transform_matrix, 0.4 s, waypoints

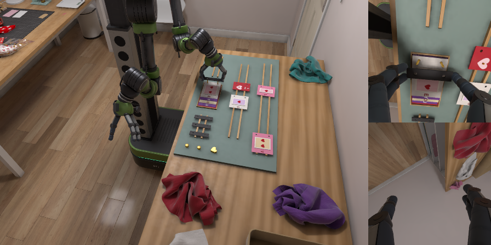R 119 -687 160, 16 -74 -65, 90 -16 41, 126, tips 0 -75 146, 12 74 147, -12 74 147. L 388 -154 79, 0 0 -100, 100 1 0, 85, tips 0 52 145, 12 -51 146, -12 -51 146. Base. Camera 546 -1275 985, -19 64 -74, 97 24 -4
right matrix: 0.409 0.898 0.161 0.119 0.652 -0.165 -0.740 -0.687 -0.638 0.408 -0.653 0.160; gripper: 0.126; thumb: 0.000 -0.075 0.146; index: 0.012 0.074 0.147; middle: -0.012 0.074 0.147
left matrix: -0.013 1.000 -0.003 0.388 1.000 0.013 0.000 -0.154 0.000 -0.003 -1.000 0.079; gripper: 0.085; thumb: 0.000 0.052 0.145; index: 0.012 -0.051 0.146; middle: -0.012 -0.051 0.146
base: 0.000 0.000 0.000

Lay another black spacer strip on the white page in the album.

right matrix: 0.409 0.898 0.161 0.119 0.653 -0.166 -0.739 -0.687 -0.637 0.407 -0.655 0.160
left matrix: -0.004 1.000 -0.004 0.388 1.000 0.004 0.000 -0.145 0.000 -0.004 -1.000 0.077; gripper: 0.071; thumb: 0.000 0.043 0.146; index: 0.012 -0.043 0.147; middle: -0.012 -0.043 0.147
